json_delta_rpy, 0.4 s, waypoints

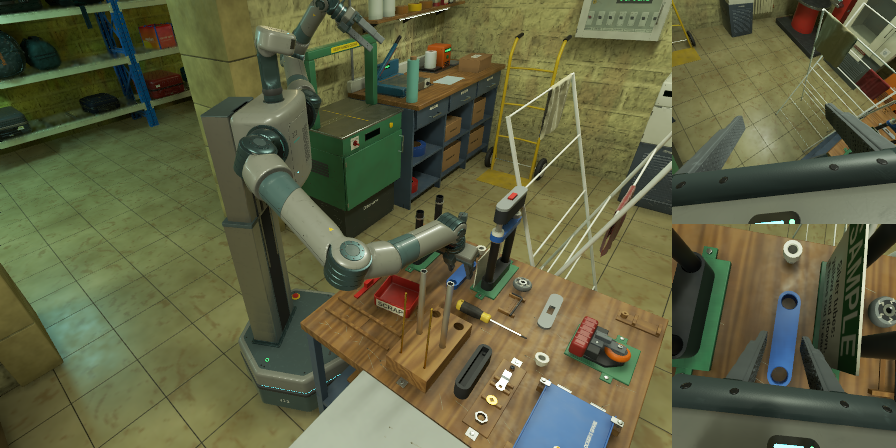R 682 -155 851, 22 38 -90, 87 -49 0, 53. L 301 528 1427, 74 14 -66, 46 -82 34, 128. Base. Camera 566 -1174 1709, -23 80 -56, 97 23 -7

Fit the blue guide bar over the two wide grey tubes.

{"right": {"position": {"x": 0.4, "y": -0.5, "z": -7.3}, "rotation": {"roll": -0.1, "pitch": -0.1, "yaw": -0.1}}, "left": {"position": {"x": -0.3, "y": -0.4, "z": 0.2}}, "base": {"forward": 0.3, "left": 0.5, "turn_left": 0.0}}
